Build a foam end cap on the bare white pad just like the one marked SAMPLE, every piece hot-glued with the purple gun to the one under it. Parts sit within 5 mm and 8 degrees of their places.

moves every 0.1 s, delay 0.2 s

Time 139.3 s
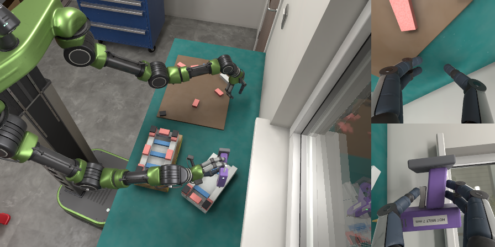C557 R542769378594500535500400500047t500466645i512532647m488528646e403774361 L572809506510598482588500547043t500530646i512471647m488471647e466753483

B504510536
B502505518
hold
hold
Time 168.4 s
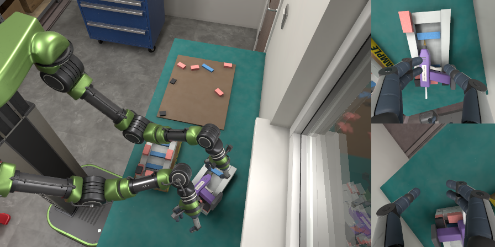C557 R503787319487594468430514570052t500465645i512534647m488534646e414757340 L536784374500600501572501430042t500530645i512471646m488471646e448762412

B502551543
B502547540
B501537531
B501521518
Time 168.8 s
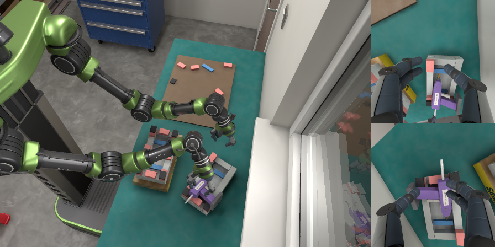C557 R519787358490594466422514561052t500465645i512534647m488534646e426757365 L546785416499600500579501439042t500530645i512471646m488471646e453762440

hold
hold
hold
hold
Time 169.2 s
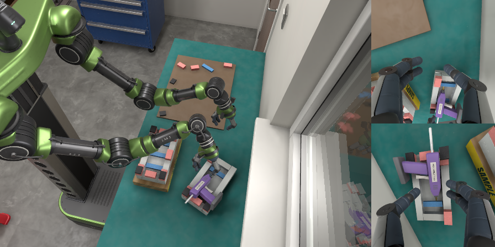C557 R523786372492594466419514558052t500465645i512534647m488534646e432757379 L547785432499600500582500442042t500530645i512471646m488471646e454762456

hold
hold
hold
hold
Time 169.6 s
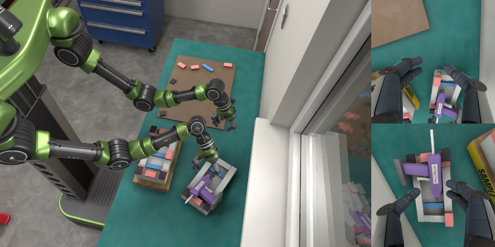C557 R523787372492594466419514558052t500465645i512534647m488534646e432757379 L547785431499600500582501442042t500530645i512471646m488471646e454762455

hold
hold
hold
hold
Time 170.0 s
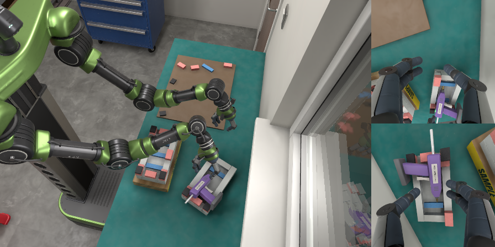C557 R523787372492594466419514558052t500465645i512534647m488534646e432757379 L547785431499600500582501442042t500530645i512471646m488471646e454762455

R499511499
R498523497
R498536496
R499540495500500501500
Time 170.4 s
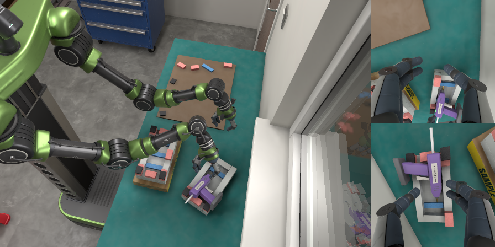C557 R523789372492594466419514558052t500465645i512534647m488534646e432757379 L547785431499600500582501442042t500530645i512471646m488471646e454762455

R499537495
R498529495
R497521495
R497516495
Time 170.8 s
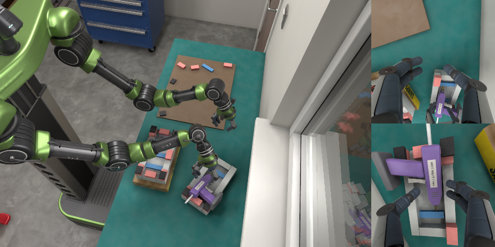C557 R523802370490593466419513558052t500465645i512534647m488534646e431759378 L547785431499600500582501442042t500530645i512471646m488471646e454762455

R497511495
R498507496
hold
R498502498t500499501
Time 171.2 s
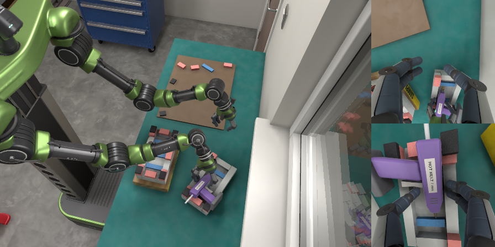C557 R523808369490594466419513558052t500465645i512534647m488534646e429760377 L547785431499600500582501442042t500530645i512471646m488471646e454762455

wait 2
Rt500504500i500495500m500496501
Rt500505500
Rt500505500i500495500
Rt500506500i500494500m500495500
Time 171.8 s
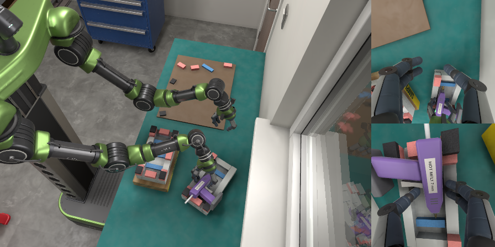C557 R523808369491594466419513558050t500466646i512532647m488534646e429760377 L547785431499600500582501442042t500530645i512471646m488471646e454762455

Rt500506500i500494500m500495500
Rt500506500i500494500m500495500
Rt500506500i500500499m500495500
Rt500506499m500495500
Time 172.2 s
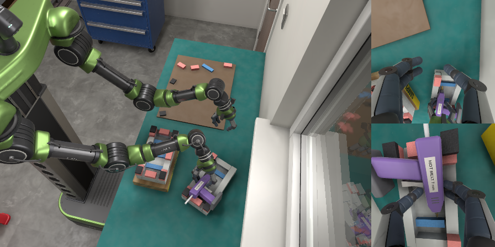C557 R522808369490594466419512558040t500472646i512527647m488532647e429760377 L547785431499600500582501442042t500530645i512471646m488471646e454762455

Rt500506499m500495500
Rt500506500m500495500
Rt500501500m500499500
Rt500508497i500493499m500494499
Rt500516494i500487497m500488497
Rt500522490i500482495m500483495
Rt500520491i500483495m500483495
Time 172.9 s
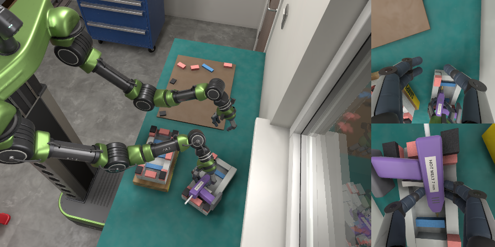C557 R522808369491594466419513558034t500477646i512528646m488529647e429761377 L547785431499600500582501442042t500530645i512471646m488471646e454762455

Rt500520491i500483495
Rt500520492m500483496
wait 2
R499493500
R499485500
R499473500
R498464499500501498500
R496454493503507493500
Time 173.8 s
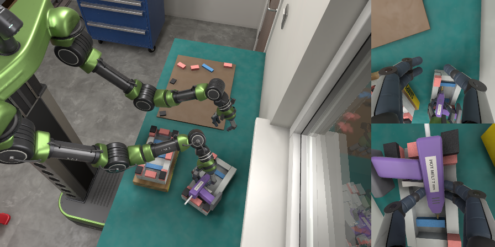C557 R522807368490594466419512558031t500479645i512527646m488527646e429761377 L547785431499600500582501442042t500530645i512471646m488471646e454762455

R492450485508514487500
R488457474515524478500
R484471465522532472500
R483483459527538469500
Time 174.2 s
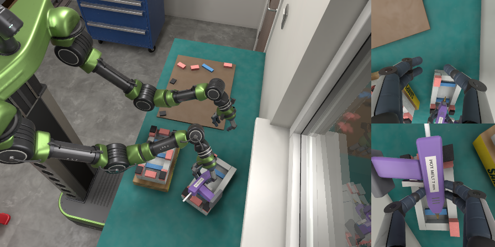C557 R522793367495595471425516564031t500479645i512527646m488527646e429761375 L547785431499600500582501442042t500530645i512471646m488471646e454762455

R482489457530539470500
R482493457532539472500
R482495458534538473500
R483497459537537474500
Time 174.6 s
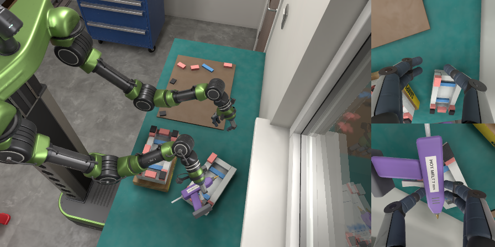C557 R518785356519598494458514590031t500479645i512527646m488527646e420770365 L547785431499600500582501442042t500530645i512471646m488471646e454762455

R483498459540535475500
R482500459542533477500
R482501458544530478500
R483502459547527478500
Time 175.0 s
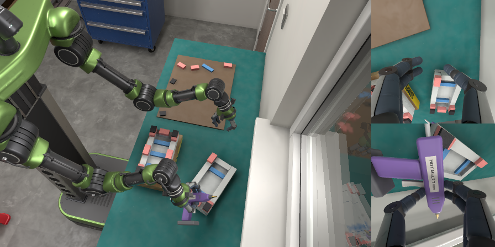C557 R512784340558579519506472596031t500479645i512527646m488527646e407778355 L547785431499600500582501442042t500530645i512471646m488471646e454762455

R483503459548524477500
R483505459550520477500
R483508460550516477500
R486516465545512479500
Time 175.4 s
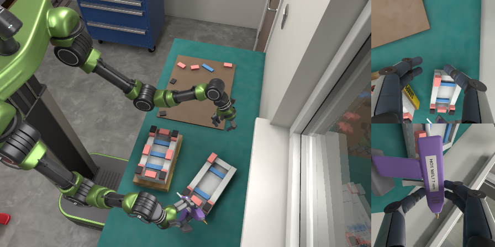C557 R507784326584545530520422560031t500479644i512527646m488527646e392784348 L547785431499600500582501442042t500530645i512471646m488471646e454762455

R488522472536508483500
R492521483522504489500
R496515492
hold
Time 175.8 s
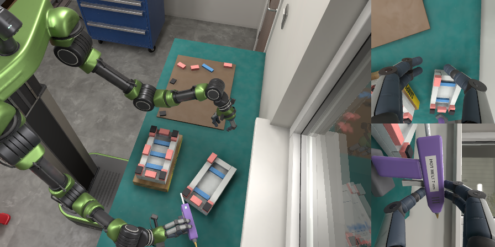C557 R503787314595508530505401512031t500479644i512527646m488527646e381787347 L547785431499600500582501442042t500530645i512471646m488471646e454762455

R499503501
R499500501500500500500
R499499501
hold
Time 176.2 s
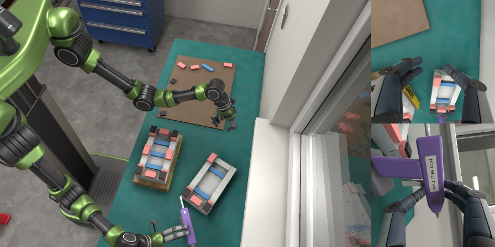C557 R502792311596497528498400498031t500479644i512527646m488527646e380787347 L547785431499600501582501442042t500530645i512471646m488471646e454762455

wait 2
R499498502
hold
R499499502t500519493i500482495m500483495
hold
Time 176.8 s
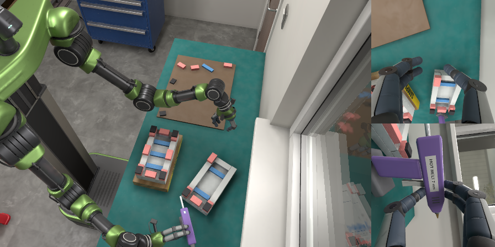C557 R502792311596497528498400498031t500479644i512527646m488527646e380787347 L547785431499600501582501442042t500530645i512471646m488471646e454762455

hold
R499506500
R499513500
R499516500
R499513501
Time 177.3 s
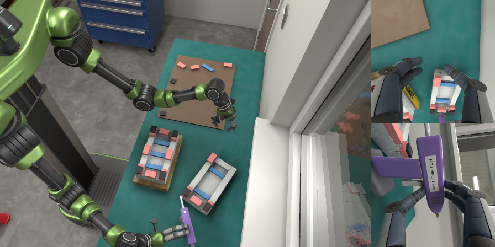C557 R502794311596498528498400498031t500479645i512527646m488527646e380787348 L547785431499600501582501442042t500530645i512471646m488471646e454762455

R499508501
R499505501
hold
R499501500501500500500
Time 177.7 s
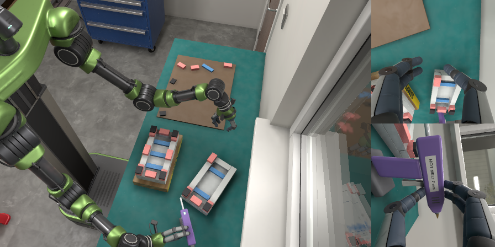C557 R502798311596497528498400498031t500479645i512527646m488527646e379787348 L547785431499600501582501442042t500530645i512471646m488471646e454762455

R499500501
hold
hold
Rt500510497i500491498m500491498
Rt500499500i500499500m500499500
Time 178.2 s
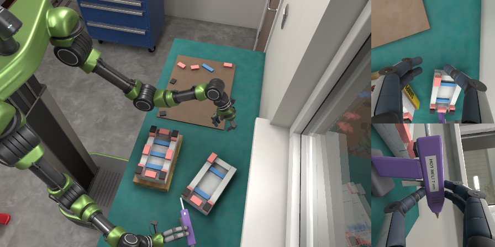C557 R502799311596497528498400498031t500479645i512527646m488527646e379787348 L547785431499600500582501442042t500530645i512471646m488471646e454762455

Rt500498500i500501500m500501500
Rt500497500i500502500m500502500
Rt500497500i500503500m500503500
Rt500489501i500507500m500508500
Rt500478500i500516500m500516500
Rt500477500i500515500m500515500
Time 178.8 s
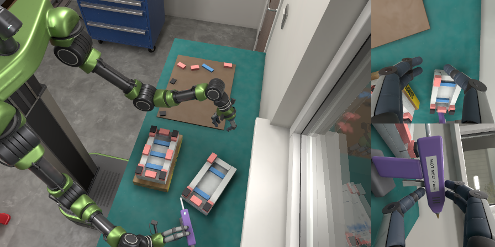C557 R502799311596497528498400497039t500475645i512531647m488531647e379787348 L547785431499600501582501442042t500530645i512471646m488471646e454762455

R499499500t500486500i500510500m500509500
Rt500495500
Ri500501500
Rt500501500
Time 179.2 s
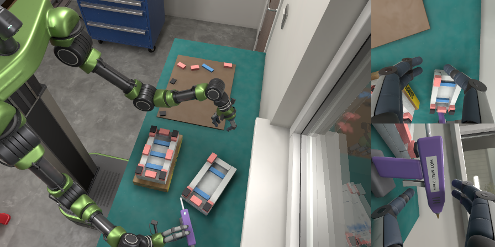C557 R502799311596497528498400497076t500453645i512545647m488546647e379787348 L547785431499600501582501442042t500530645i512471646m488471646e454762455

R495499499
R486499497
R474500493
R462500490
R458501489
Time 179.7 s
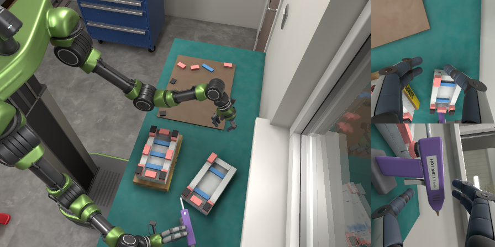C557 R499799310596497528498400497075t500453645i512545647m488546647e378787348 L547785431499600501582501442042t500530645i512471646m488471646e454762455

R462500490
R474500493
R486500497
hold
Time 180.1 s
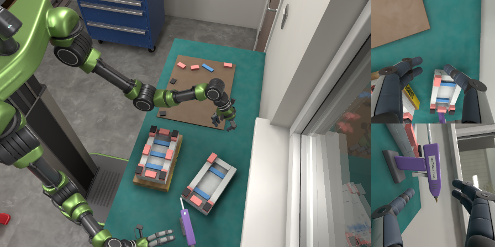C557 R486799307596497528498400497075t500453645i512545647m488546647e372788352 L547785431499600500582501442042t500530645i512471646m488471646e454762455

hold
hold
R499496502489500500500t500496500i500504500m500504500
R499494505478500500500
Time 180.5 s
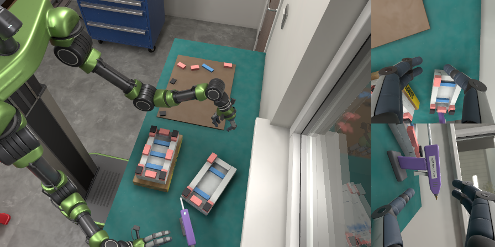C557 R484799306596497528498400497075t500453645i512545647m488546647e370789353 L547785431499600501582501442042t500530645i512471646m488471646e454762455

R499493509462499500500t500496500
R498495512452497500500
R498495513445495500500
R498496514443493500500m500501500
